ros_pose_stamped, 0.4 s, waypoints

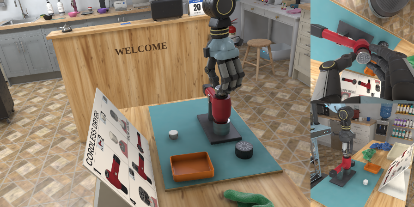R 695 -90 217, -3 4 -100, -50 86 5, 39, tips 0 -29 174, 30 27 176, 0 33 178, -30 26 177. Camera 861 810 634, 8 -88 -46, -99 -3 -10
pose: {position: {x: 0.6950, y: -0.0896, z: 0.2166}, orientation: {x: 0.260, y: -0.965, z: -0.025, w: 0.010}}
gripper: {position: 0.0388}
thumb: {thumb_x: 0.0000, thumb_y: -0.0288, thumb_z: 0.1744}
index: {index_x: 0.0303, index_y: 0.0265, index_z: 0.1764}
middle: {middle_x: 0.0000, middle_y: 0.0333, middle_z: 0.1782}
ring: {ring_x: -0.0303, ring_y: 0.0257, ring_z: 0.1765}

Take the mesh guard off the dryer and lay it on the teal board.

pose: {position: {x: 0.7079, y: -0.0787, z: 0.2558}, orientation: {x: 0.301, y: -0.953, z: -0.025, w: 0.010}}
gripper: {position: 0.0240}
thumb: {thumb_x: 0.0000, thumb_y: -0.0218, thumb_z: 0.1729}
index: {index_x: 0.0303, index_y: 0.0242, index_z: 0.1765}
middle: {middle_x: 0.0000, middle_y: 0.0223, middle_z: 0.1762}
ring: {ring_x: -0.0303, ring_y: 0.0234, ring_z: 0.1767}
